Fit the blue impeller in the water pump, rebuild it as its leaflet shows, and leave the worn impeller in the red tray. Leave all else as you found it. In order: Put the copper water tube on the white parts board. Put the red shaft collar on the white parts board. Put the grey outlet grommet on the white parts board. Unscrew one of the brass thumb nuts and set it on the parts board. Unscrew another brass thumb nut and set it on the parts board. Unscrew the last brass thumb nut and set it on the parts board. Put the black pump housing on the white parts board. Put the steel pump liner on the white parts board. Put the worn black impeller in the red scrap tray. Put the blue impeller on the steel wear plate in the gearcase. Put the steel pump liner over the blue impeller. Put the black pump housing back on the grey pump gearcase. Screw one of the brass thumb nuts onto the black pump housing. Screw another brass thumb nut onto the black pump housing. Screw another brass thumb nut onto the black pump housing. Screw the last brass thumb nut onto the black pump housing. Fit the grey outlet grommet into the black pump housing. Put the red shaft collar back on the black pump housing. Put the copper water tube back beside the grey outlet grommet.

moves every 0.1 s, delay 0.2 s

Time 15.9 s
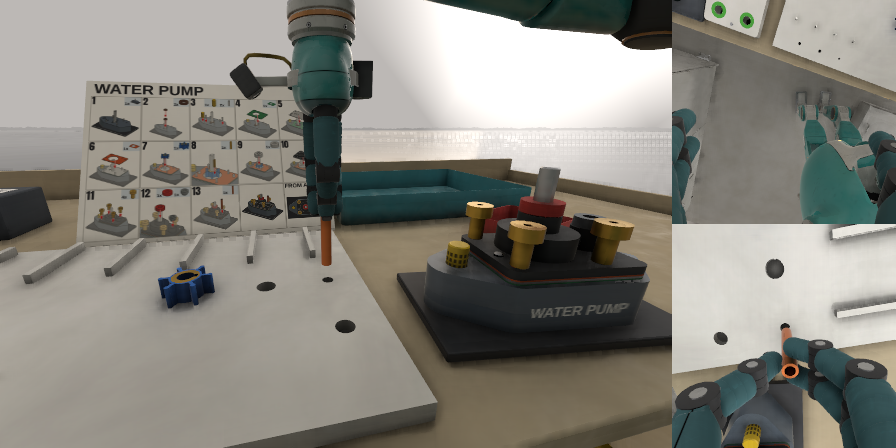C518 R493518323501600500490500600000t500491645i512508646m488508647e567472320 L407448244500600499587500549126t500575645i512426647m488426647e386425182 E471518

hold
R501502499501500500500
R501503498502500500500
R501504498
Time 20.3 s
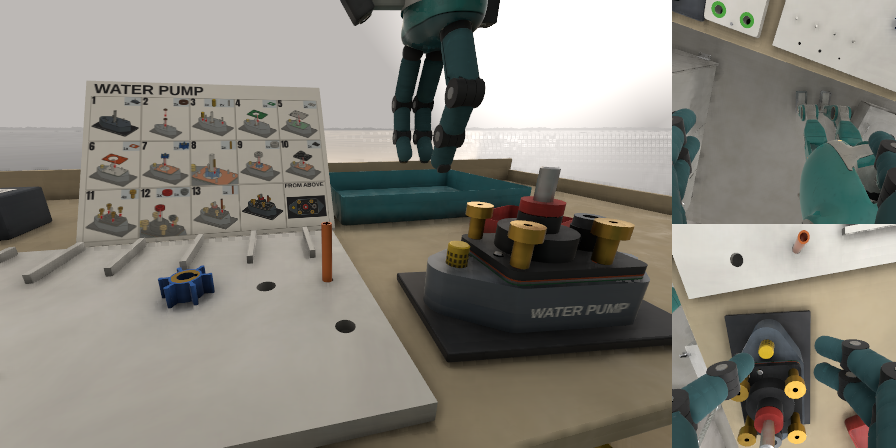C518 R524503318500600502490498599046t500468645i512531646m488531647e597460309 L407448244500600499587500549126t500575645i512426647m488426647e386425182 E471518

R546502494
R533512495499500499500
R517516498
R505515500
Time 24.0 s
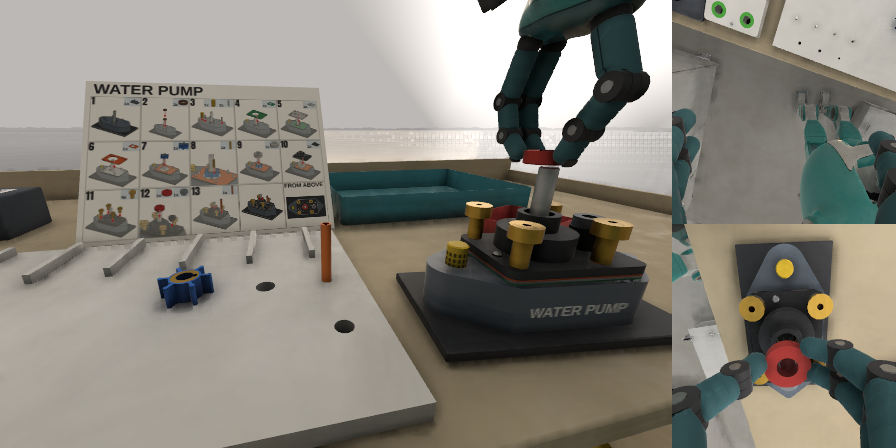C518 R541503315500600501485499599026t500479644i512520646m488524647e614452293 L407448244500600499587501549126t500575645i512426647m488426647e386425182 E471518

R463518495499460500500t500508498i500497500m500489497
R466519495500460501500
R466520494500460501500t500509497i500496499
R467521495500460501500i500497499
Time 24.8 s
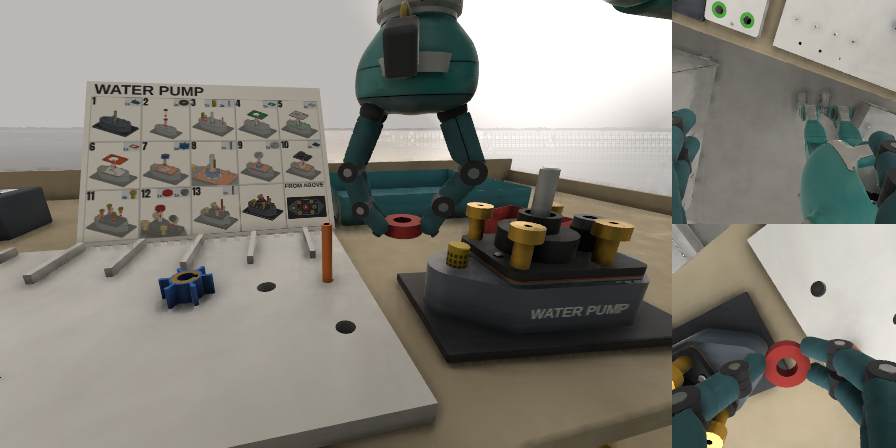C518 R509520310501600500402501522027t500478645i512520646m488524647e585472315 L407448244500600499587501549126t500575645i512426647m488426647e386425182 E471518

R475531495500478501500t500512496i500494498m500486496
R484525497500489501500t500513495m500486495e486512502
R493517499t500511497i500496499m500487496
R498508500t500509497i500497499m500489496
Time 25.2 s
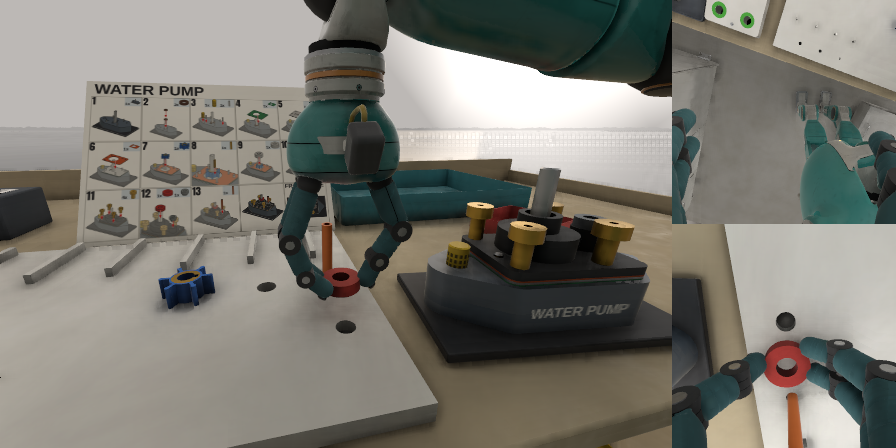C518 R497533308500600500402500480026t500478645i512520646m488524647e571482318 L407448244500600499587501549126t500575645i512426647m488426647e386425182 E471518

R500502499500500500500t500508497
Rm500489497
R500500500i500497499
hold
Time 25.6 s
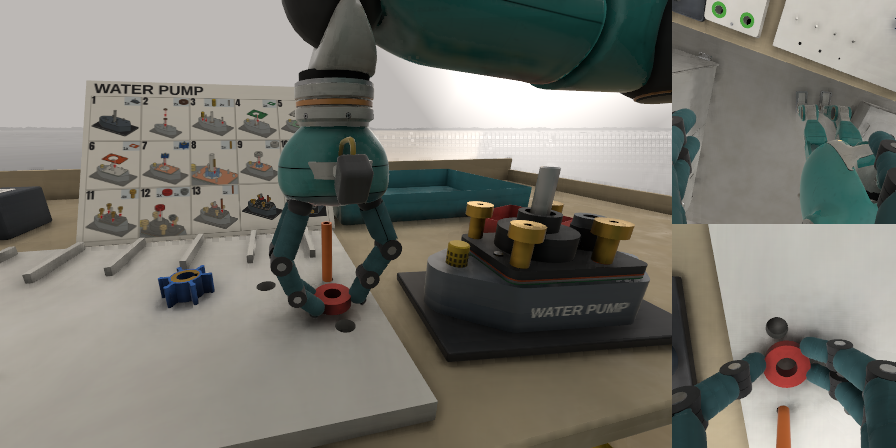C518 R495536308500600500402500479027t500478645i512520646m488523646e570483319 L407447244500600499587501549126t500575645i512426647m488426647e386425182 E471518

R500502500
R500504500
R500504500
R500503500
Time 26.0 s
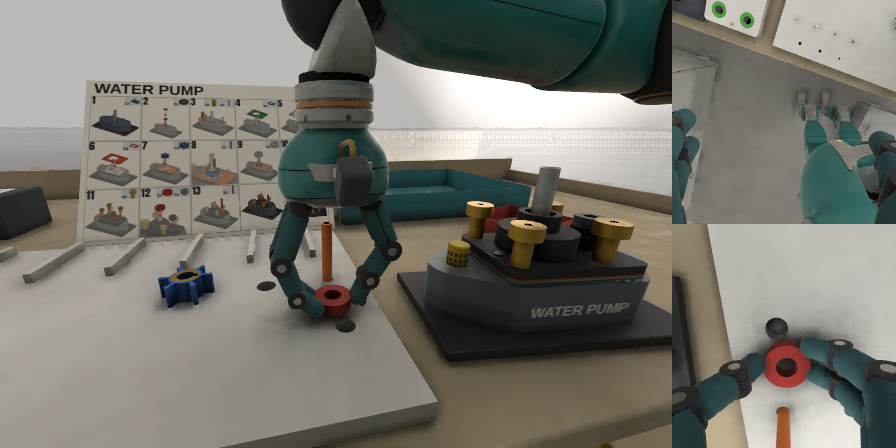C518 R495537308500600500402500479027t500478645i512520646m488524647e570484319 L407448244500600499587501549126t500575645i512426647m488426647e386425182 E471518

hold
Rt500510497i500496499m500488497
Rt500512496i500495499m500487496
Rt500513496i500494499m500486496
Rt500510497i500496499m500489497
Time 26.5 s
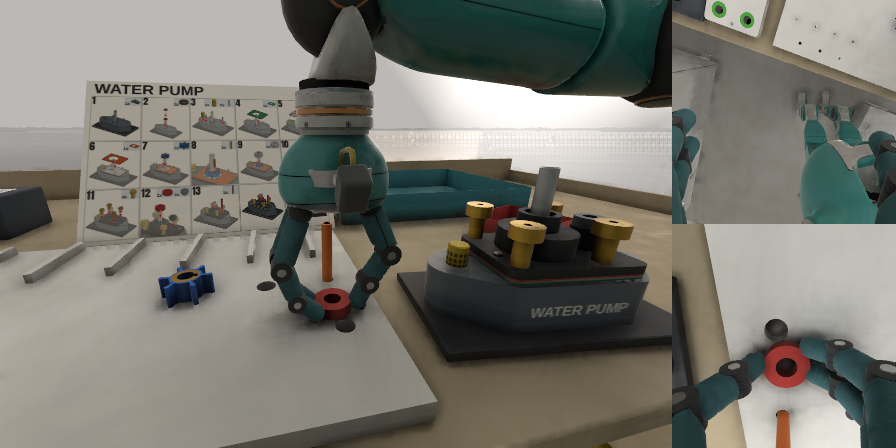C518 R495537308500600500402500479027t500478645i512520646m488523646e570484319 L407448244500600499587501549126t500575645i512426647m488426647e386425182 E471518

Rt500503499i500499499m500496499
R500500500t500499500i500501500m500501500
Rt500498500i500503500m500502500
Rt500497500i500504500m500504500
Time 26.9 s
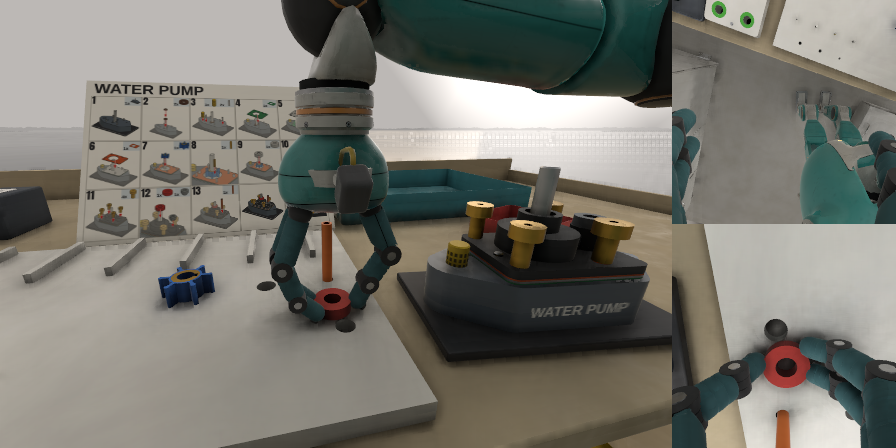C518 R495537308500600500402500479027t500477645i512520646m488523646e570484319 L407448244500600499587501549126t500575645i512426647m488426647e386425182 E471518

Rt500496500i500505500m500505500
R500499500t500493500i500508500m500508500
R500495500m500507500
R500490500m500503500
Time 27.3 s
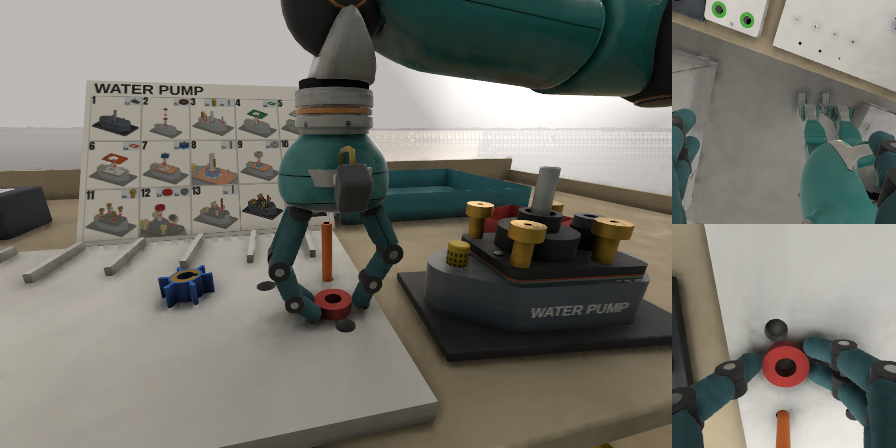C518 R495537308500600500402500479034t500474645i512524646m488527646e570484319 L407448244500600499587501549126t500575645i512426647m488426647e386425182 E471518

R500490500i500502500
R500492500m500499500
Ri500501500
R500498500i500501500
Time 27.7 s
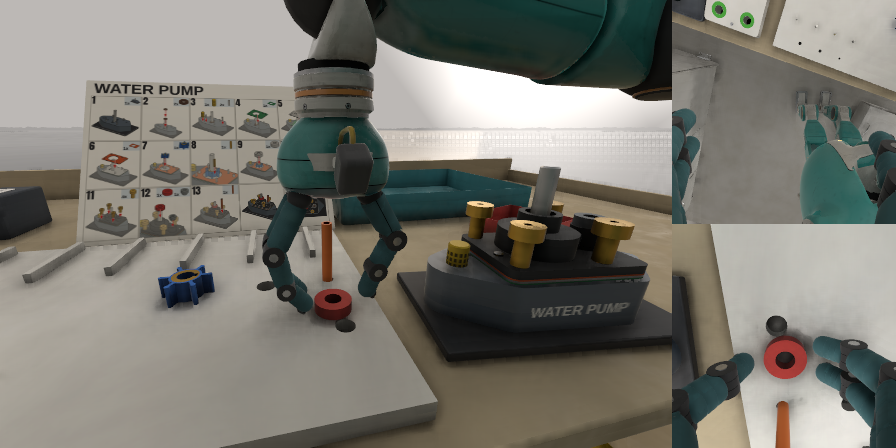C518 R495534308500600500402500479046t500468645i512530646m488532646e569482319 L407447244500600499587501549126t500575645i512426647m488426647e386425182 E471518

Ri500501500
Ri500501500
R501499500t500503500i500497500m500496500
R502491501t500504500i500496500
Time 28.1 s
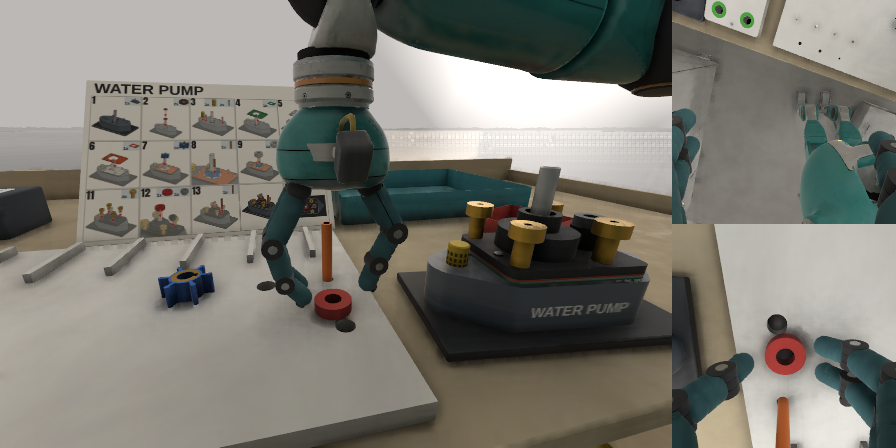C518 R495533308500600500402500479046t500468645i512531646m488532646e569482319 L407448244500600499587501549126t500575645i512426647m488426647e386425182 E471518

R504481501t500504500i500496500m500496500
R510470502t500504500i500496500m500496500
R519463503t500504500i500497500m500496500
R530460505500501501500t500504501i500497501m500496501
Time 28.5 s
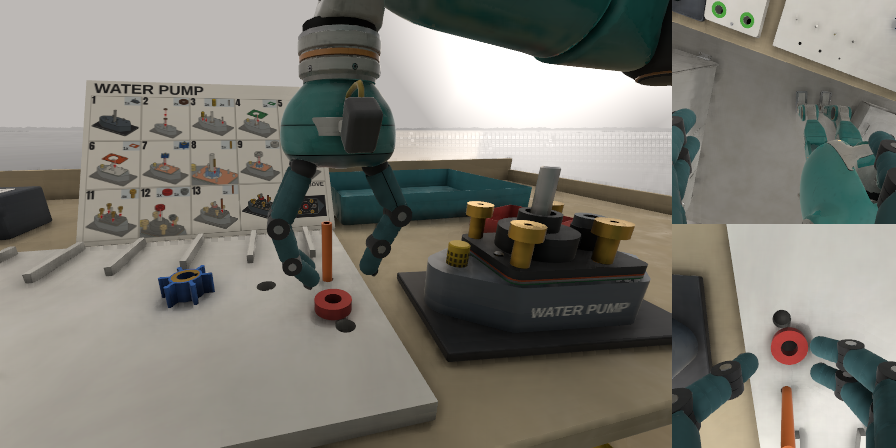C518 R498525308500600500402500479037t500473645i512527646m488527646e571478319 L407448244500600499587501549126t500575645i512426647m488426647e386425182 E471518

R539462505500502502500t500500501i500501501m500500501
R546466506500502502500t500505499i500497500m500496499
R549471507499502503500t500501500m500498500
R551476508498503503500i500498500
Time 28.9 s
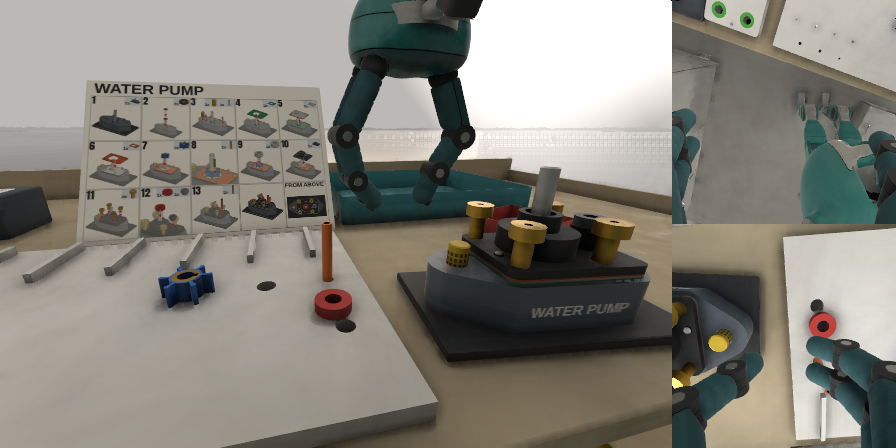C518 R511510310497600500402497481032t500475646i512525647m488524647e583469316 L407448244500600499587500549126t500575645i512426647m488426647e386425182 E471518

R553481508499504503500
R556486508499504503500
R557491507499503504500
R554501507499503504500
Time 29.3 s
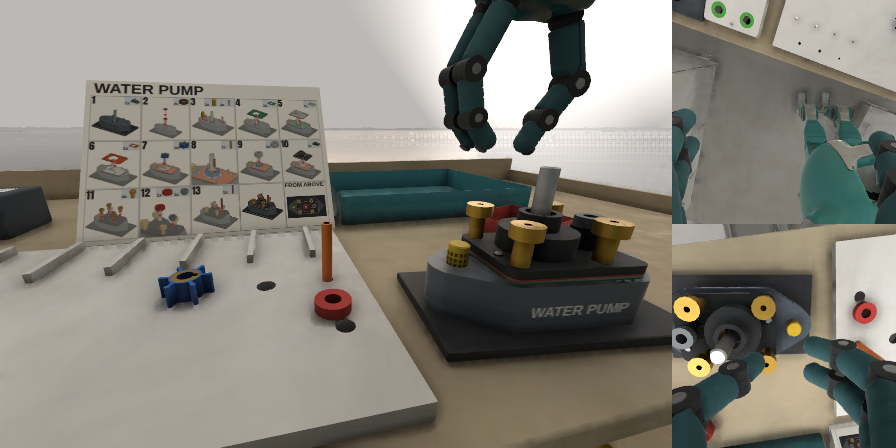C518 R534500314492600499401491485029t500477646i512523646m488523647e608458300 L407448244500600499587500549126t500575645i512426647m488426647e386425182 E471518

R550511507500503503500e516461443
R535522505e507480467
R518529503
R507527501
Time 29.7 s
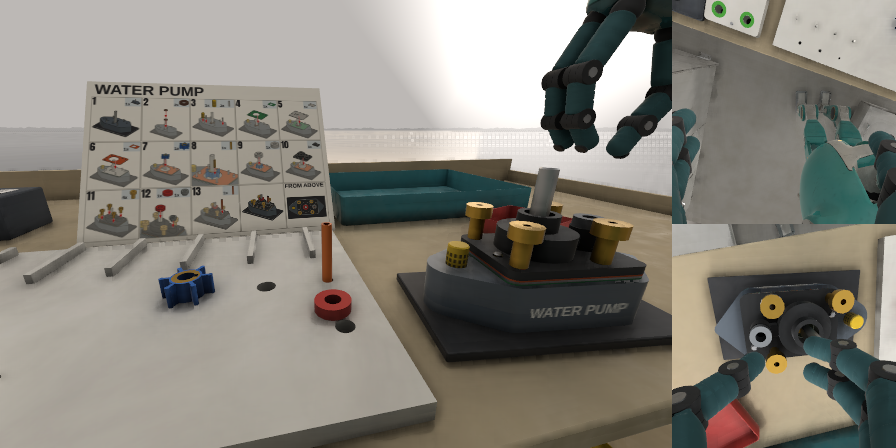C518 R558504317486599499402486490029t500477646i512523647m488523647e623437270 L407448244500600500587500549126t500575645i512426647m488426647e386424182 E471518

R502517501
R500508500500500500500
hold
R500500500
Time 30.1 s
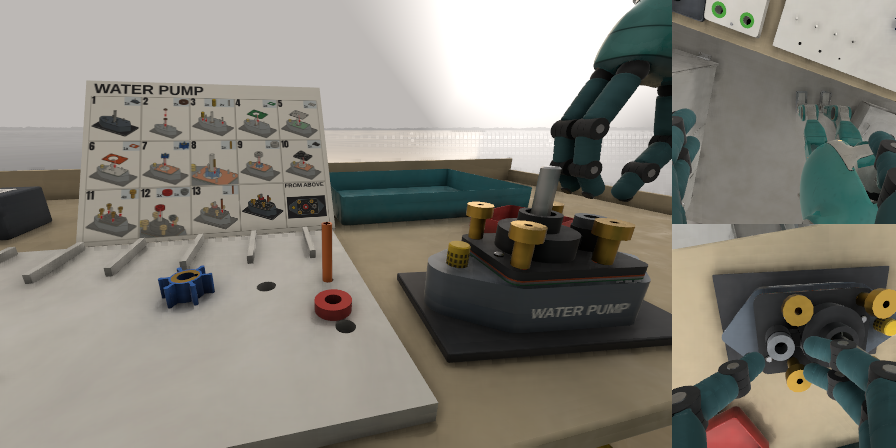C518 R560512318486599499401486490029t500477646i512523647m488523647e623437270 L407448244500600499587501549126t500575645i512426647m488426647e386425182 E471518

hold
R500501500
R500506501
R501511502
R501513502
R500512501
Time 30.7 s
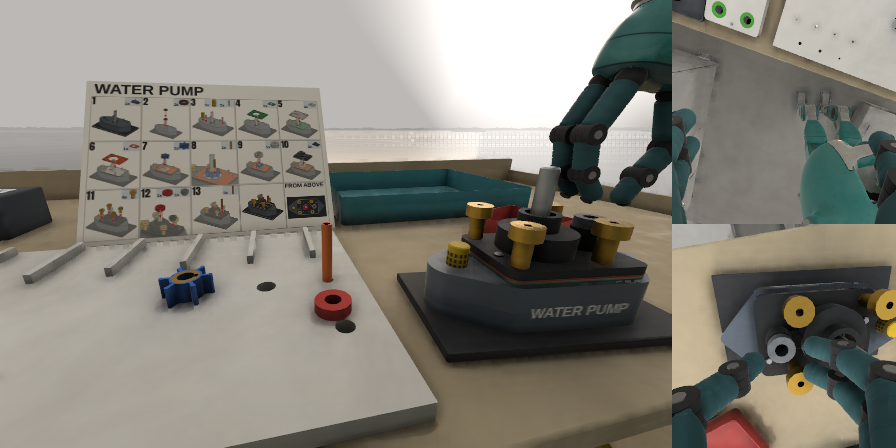C518 R560514318486599499402486490029t500477646i512523647m488523647e623438271 L407448244500600499587501549126t500575645i512426647m488426647e386425182 E471518

R500511499
R500509499
R500505500
R500502500
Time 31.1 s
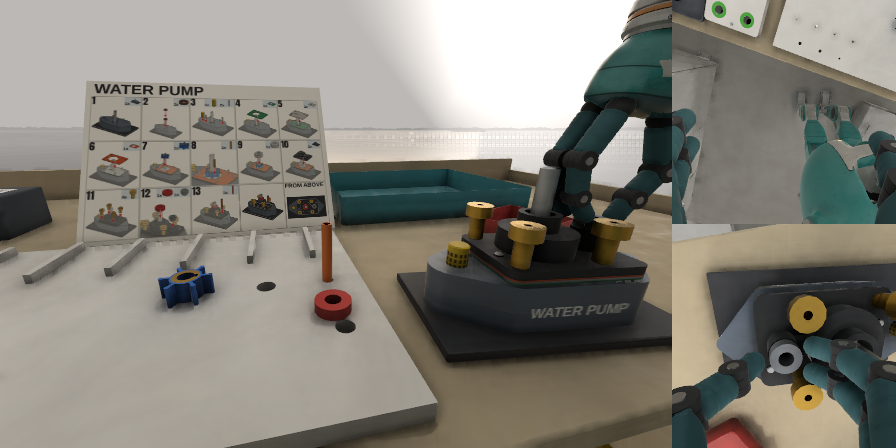C518 R560519318486599499401486490029t500477646i512523647m488523647e623439272 L407448244500600499587501549126t500575645i512426647m488426647e386425182 E471518

hold
hold
Rt500505500i500496500m500495500
Rt500506500i500495500m500494500
Rt500506500i500495500m500494500
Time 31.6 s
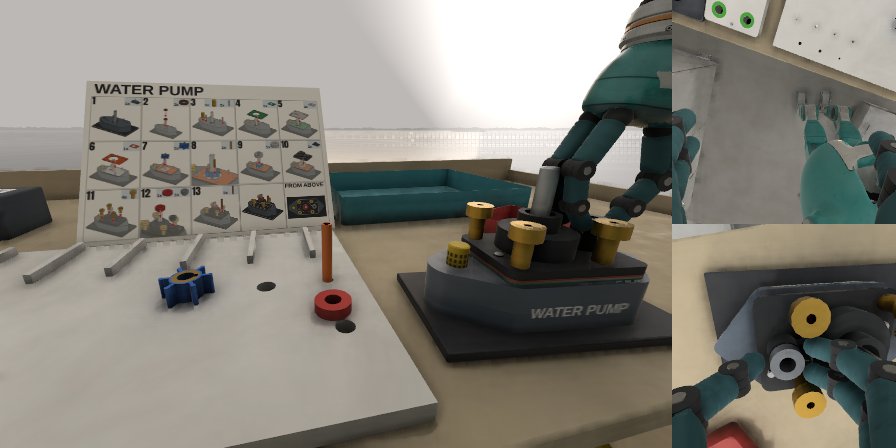C518 R560520318486599499402486490029t500477646i512523647m488522647e622439273 L407448244500600499587501549126t500575645i512426647m488426647e386425182 E471518

Rt500501500i500495500m500495500
Ri500495500m500499499
Rt500507498i500497499m500494498
Rt500514495i500494497m500490496
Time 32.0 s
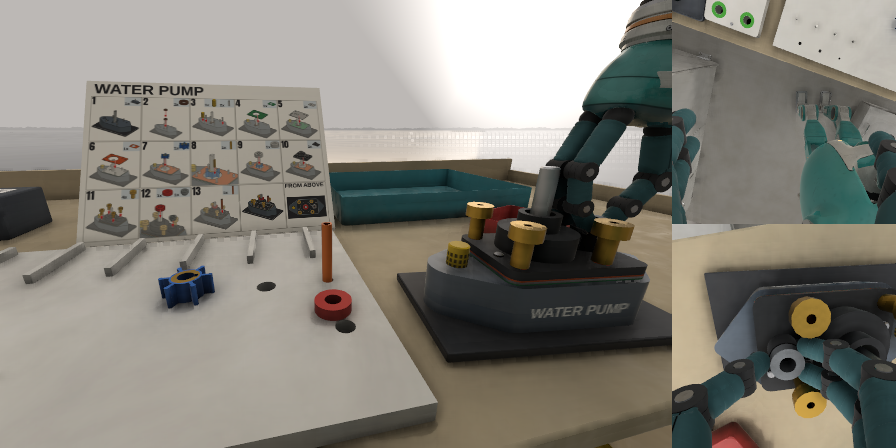C518 R560520318486599499402486490020t500480646i512517647m488518647e622439273 L407448244500600499587501549126t500575645i512426647m488426647e386425182 E471518

Rt500518493i500490496m500487496
Rt500516493m500487495
Rt500516493
hold
Rt500515494
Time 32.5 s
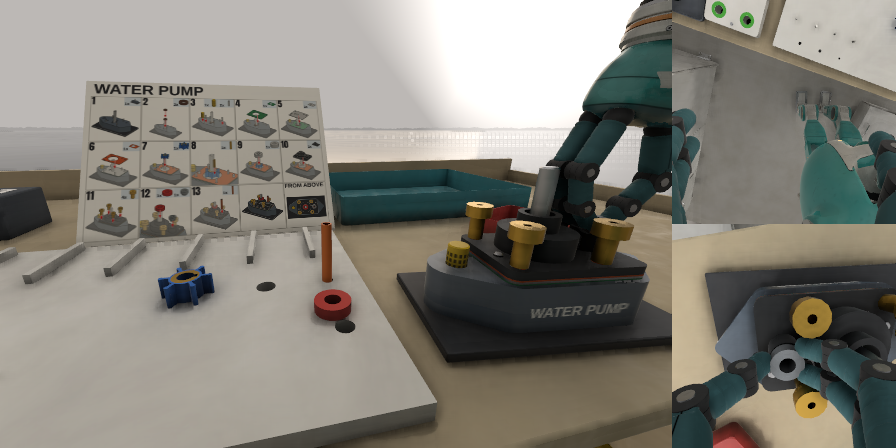C518 R560520318486599499401486490016t500483645i512516646m488517647e622439273 L407448244500600499587501549126t500575645i512426647m488426647e386425182 E471518

hold
hold
R499497500
R499493500
R500488501
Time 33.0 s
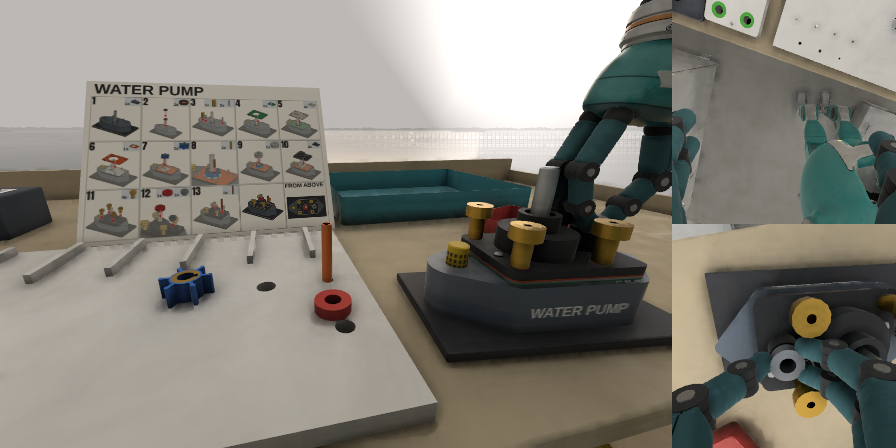C518 R560520318486599499402486490016t500483645i512516646m488517647e622439273 L407448244500600499587501549126t500575645i512426647m488426647e386425182 E471518

R500483501
R500474500
R497466501
R482463503
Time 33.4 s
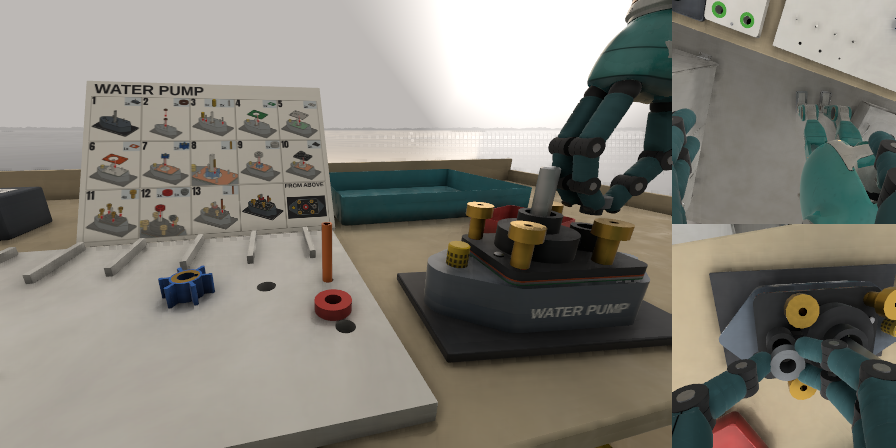C518 R560512318486599499402486490016t500483645i512516646m488517647e623437270 L407448244500600499587501549126t500575645i512426647m488426647e386425182 E471518

R465466505
R452479507499499499500
R443492508500498500500
R439502508500498500500e459545564
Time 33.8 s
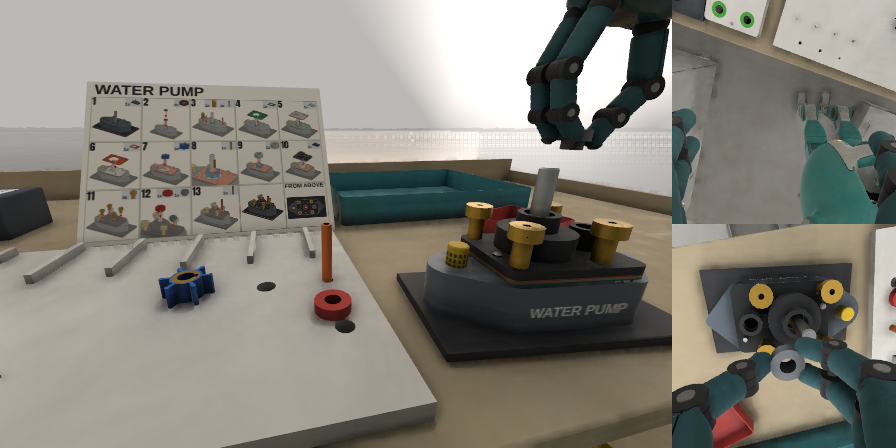C518 R547498320486599498402486489016t500483645i512516646m488517647e619447284 L407448244500600499587501549126t500575645i512426647m488426647e386425182 E471518

R439507508500498500500e449535555
R439512507501497500500e446528545
R440516506501497501500
R442521506500497501500
